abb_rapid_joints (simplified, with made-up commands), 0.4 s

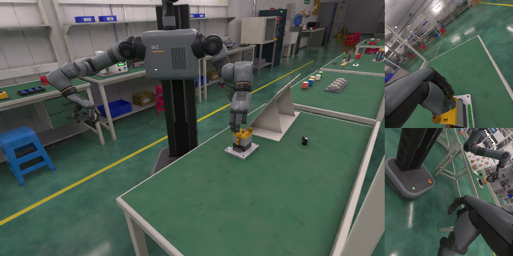R joints -18 68 16 125 98 -82 -82, 399 -367 761, 24 -11 -96, -16 98 -15, 36, tips 17 10 114, 27 82 115, 6 44 74, -13 40 67. L joints 1 26 5 129 30 -89 5, 504 309 787, 3 -1 -100, -98 18 -3, 10, tips 17 -34 124, 25 -60 124, 6 -61 125, -14 -43 56. Torso joints 502. Base. Camera 1240 224 1163, -88 -10 -46, -9 100 -5
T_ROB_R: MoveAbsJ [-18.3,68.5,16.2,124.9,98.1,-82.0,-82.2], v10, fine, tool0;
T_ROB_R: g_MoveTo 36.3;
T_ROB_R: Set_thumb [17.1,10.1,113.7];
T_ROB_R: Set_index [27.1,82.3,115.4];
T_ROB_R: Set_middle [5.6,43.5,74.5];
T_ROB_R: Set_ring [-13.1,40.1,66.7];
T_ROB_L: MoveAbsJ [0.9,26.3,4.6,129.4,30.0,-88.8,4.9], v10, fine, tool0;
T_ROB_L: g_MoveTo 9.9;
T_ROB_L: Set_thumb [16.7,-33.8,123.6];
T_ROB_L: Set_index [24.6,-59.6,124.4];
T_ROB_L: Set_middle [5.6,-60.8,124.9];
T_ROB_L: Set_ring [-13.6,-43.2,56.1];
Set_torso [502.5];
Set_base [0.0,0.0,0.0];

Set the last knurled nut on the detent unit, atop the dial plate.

T_ROB_R: MoveAbsJ [-18.3,68.5,16.1,124.9,98.1,-82.0,-82.2], v10, fine, tool0;
T_ROB_R: g_MoveTo 35.9;
T_ROB_R: Set_thumb [17.2,10.6,113.9];
T_ROB_R: Set_index [26.9,82.0,115.1];
T_ROB_R: Set_middle [5.6,43.5,74.6];
T_ROB_L: MoveAbsJ [0.4,26.1,4.3,128.9,29.5,-87.8,4.6], v20, fine, tool0;
T_ROB_L: g_MoveTo 0.0;
T_ROB_L: Set_thumb [17.8,-46.8,119.6];
T_ROB_L: Set_index [24.7,-53.7,122.5];
T_ROB_L: Set_middle [5.6,-52.7,121.7];
T_ROB_L: Set_ring [-13.4,-42.7,56.4];
